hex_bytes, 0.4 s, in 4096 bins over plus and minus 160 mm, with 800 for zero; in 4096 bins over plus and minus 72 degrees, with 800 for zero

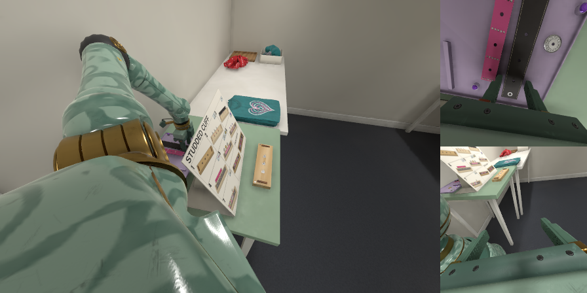R 287 497 -165, -4 42 91, 100 -3 6, 110. L -164 545 556, 0 100 0, 26 0 97, 47. Base. Head 60 45. Camera 568, 0 70 71, 100 0 0

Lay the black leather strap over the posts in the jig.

80080080080080080000080E80586F800800805927800800800800800
